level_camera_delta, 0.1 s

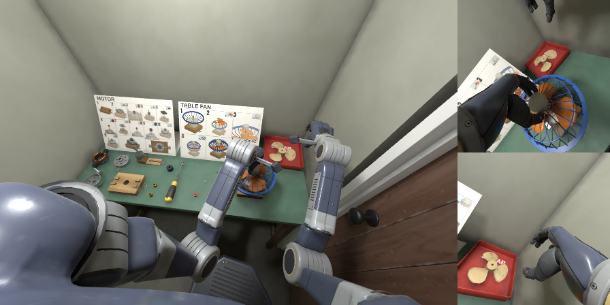R 325 488 474, 9 88 46, 30 -46 83, 55, tips 15 12 124, 24 82 126, 7 82 125, -10 40 66, -21 39 59. L 102 562 377, 0 100 0, -48 0 -88, 45, tips 15 -16 124, 25 -77 125, 6 -76 126, -10 -43 56, -22 -42 51. Base. Camera 741, 0 78 63, 100 0 0

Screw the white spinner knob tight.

R500500500t499499500i500500500m500500500r500500500l500500500 L499481500500500500526t500513500i499486500m500484499r500503505l500502504 B500500500
